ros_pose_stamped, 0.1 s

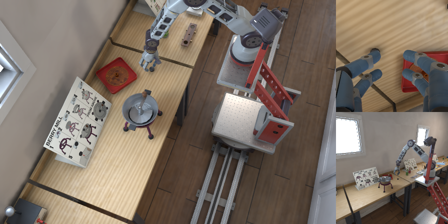R 666 204 142, 14 6 -99, 47 87 12, 37, tips 18 -26 146, 18 27 147, -18 26 146, -18 -26 147. Base. Camera 156 1130 1703, 17 -39 -91, -94 -35 -2
pose: {position: {x: 0.6657, y: 0.2044, z: 0.1416}, orientation: {x: 0.247, y: 0.966, z: 0.049, w: 0.061}}
gripper: {position: 0.0367}
thumb: {thumb_x: 0.0180, thumb_y: -0.0260, thumb_z: 0.1463}
index: {index_x: 0.0184, index_y: 0.0268, index_z: 0.1467}
middle: {middle_x: -0.0184, middle_y: 0.0262, middle_z: 0.1464}
ring: {ring_x: -0.0184, ring_y: -0.0264, ring_z: 0.1466}
base: {forward: 0.0000, left: 0.0000, turn_left: 0.000}

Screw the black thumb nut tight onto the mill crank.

pose: {position: {x: 0.6759, y: 0.1659, z: 0.1035}, orientation: {x: 0.175, y: 0.984, z: 0.012, w: 0.025}}
gripper: {position: 0.0368}
thumb: {thumb_x: 0.0181, thumb_y: -0.0260, thumb_z: 0.1463}
middle: {middle_x: -0.0184, middle_y: 0.0263, middle_z: 0.1464}
ring: {ring_x: -0.0184, ring_y: -0.0265, ring_z: 0.1465}
base: {forward: 0.0000, left: -0.0002, turn_left: 0.000}
